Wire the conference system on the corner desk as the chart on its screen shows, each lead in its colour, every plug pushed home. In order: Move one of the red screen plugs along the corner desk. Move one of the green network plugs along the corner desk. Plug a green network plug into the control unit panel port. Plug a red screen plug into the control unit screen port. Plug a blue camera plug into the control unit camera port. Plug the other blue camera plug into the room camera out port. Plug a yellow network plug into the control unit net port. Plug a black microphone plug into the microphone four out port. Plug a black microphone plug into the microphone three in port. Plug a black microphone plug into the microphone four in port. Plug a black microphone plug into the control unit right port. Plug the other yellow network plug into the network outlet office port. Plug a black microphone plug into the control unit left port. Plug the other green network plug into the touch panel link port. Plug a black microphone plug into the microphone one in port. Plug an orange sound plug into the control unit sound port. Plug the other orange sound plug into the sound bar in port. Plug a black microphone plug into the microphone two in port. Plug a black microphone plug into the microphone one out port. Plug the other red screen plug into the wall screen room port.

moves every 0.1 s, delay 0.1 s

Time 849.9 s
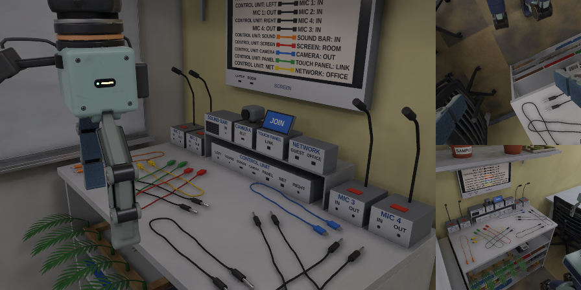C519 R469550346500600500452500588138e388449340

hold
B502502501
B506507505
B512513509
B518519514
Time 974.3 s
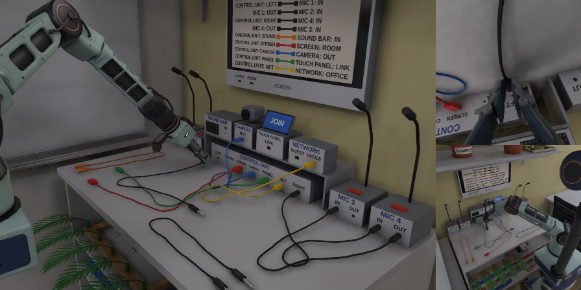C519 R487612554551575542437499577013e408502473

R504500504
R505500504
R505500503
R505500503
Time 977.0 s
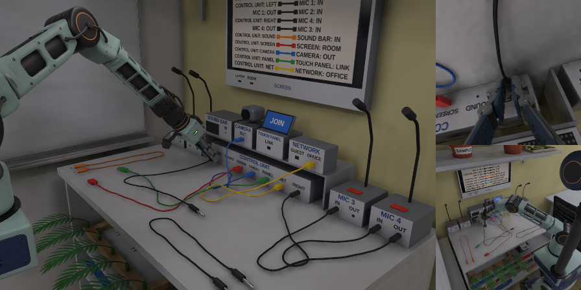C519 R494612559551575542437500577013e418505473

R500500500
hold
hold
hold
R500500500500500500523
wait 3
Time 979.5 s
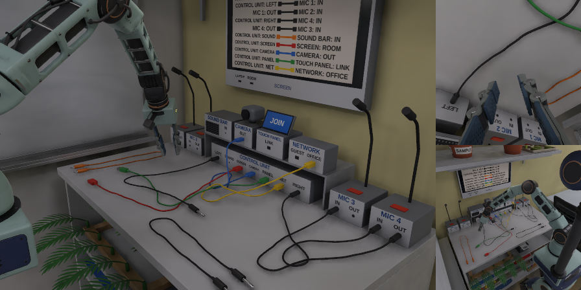C519 R457601548506592538400507500036e444487449

R472501496500474506500
R472501496501474505500
R472501496502474505500e526524490
R472501497504475506500
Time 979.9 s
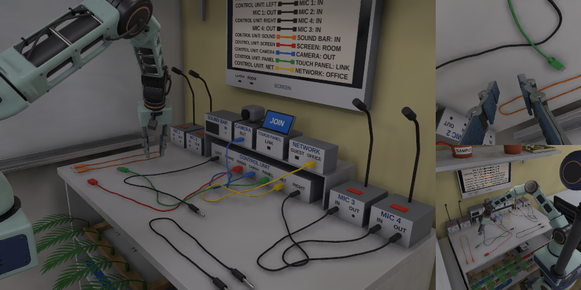C519 R444601546485592536408500462036e455494444

R472502496505475506500
R472502496506476506500
R474502496506478506500
R477502497507481505500
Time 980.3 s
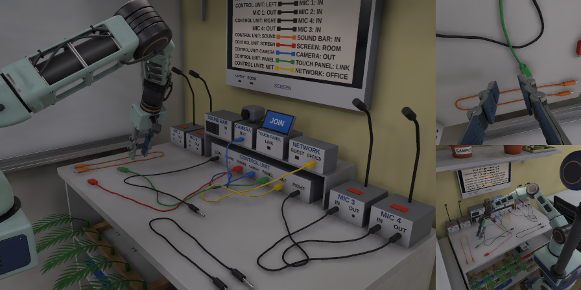C519 R432601545465588533429498430036e464505441

R483501498506486504500
R487501498504490503500
hold
hold
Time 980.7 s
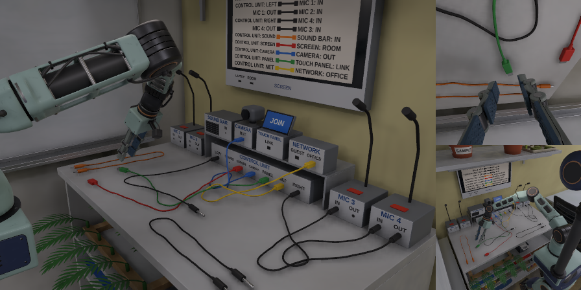C519 R424602543453582531447501415036e469513440

hold
R498512501499499501500
R496523502499498501500
R496526502
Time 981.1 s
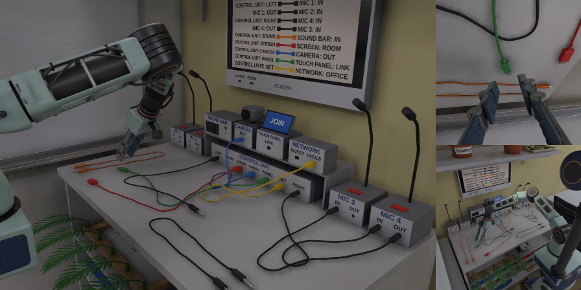C519 R423603543451582530448500415036e469515441

R498520501
R499514500
R500509500
R500505500
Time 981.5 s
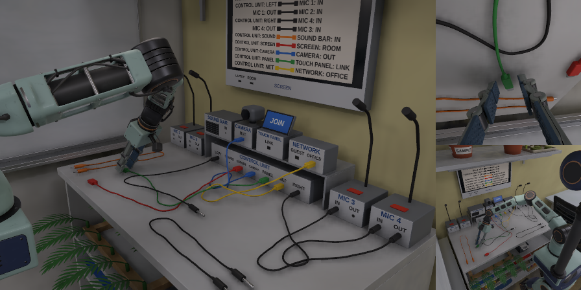C519 R422613544451582529449500414036e468521444

hold
hold
R500502500500499500490
R500502500500499500490
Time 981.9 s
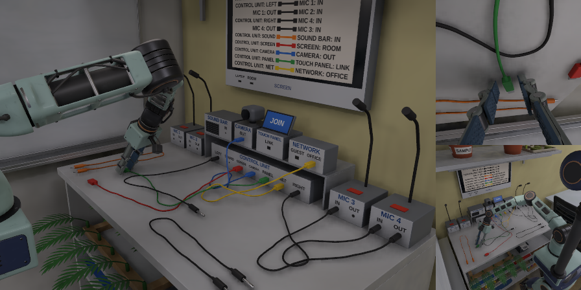C519 R422613544451582529449500414036e469522444

R500502500500500500490
R500502500500500500471
hold
hold
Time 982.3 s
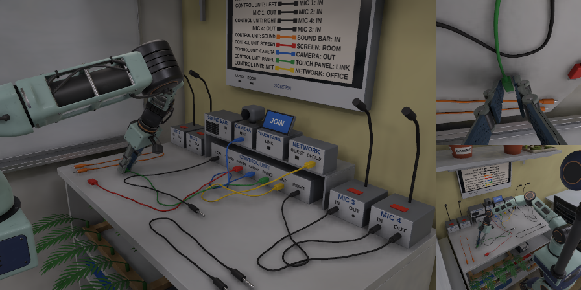C519 R422614544450582529450500414015e469522444

hold
hold
R501493499
R503479498499501500500
